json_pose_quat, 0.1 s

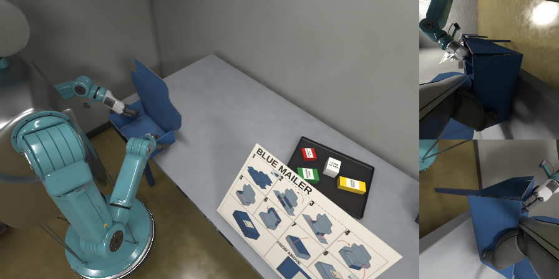R 386 -105 801, 71 -15 -68, 2 98 -19, 4, tips 13 39 123, 21 59 124, 4 57 124. L 388 137 823, 73 1 -68, -1 100 0, 15, tips 15 -38 123, 21 -70 124, 4 -67 124. Base. Camera 98 -679 1622, 42 45 -79, 74 -68 1
{"right": {"position": [0.386, -0.105, 0.801], "rotation": [0.387, -0.029, 0.917, -0.093], "gripper": 0.004, "thumb": [0.013, 0.039, 0.123], "index": [0.021, 0.059, 0.124], "middle": [0.004, 0.057, 0.124]}, "left": {"position": [0.388, 0.137, 0.823], "rotation": [0.398, -0.003, 0.918, 0.003], "gripper": 0.015, "thumb": [0.015, -0.038, 0.123], "index": [0.021, -0.070, 0.124], "middle": [0.004, -0.067, 0.124]}, "base": [0.000, 0.000, 0.000]}

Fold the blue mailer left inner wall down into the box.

{"right": {"position": [0.386, -0.107, 0.791], "rotation": [0.395, -0.032, 0.913, -0.099], "gripper": 0.000, "thumb": [0.018, 0.062, 0.113], "index": [0.020, 0.048, 0.119], "middle": [0.004, 0.052, 0.121]}, "left": {"position": [0.389, 0.135, 0.823], "rotation": [0.397, -0.003, 0.918, 0.002], "gripper": 0.001, "thumb": [0.016, -0.045, 0.120], "index": [0.021, -0.067, 0.124], "middle": [0.005, -0.065, 0.124]}}
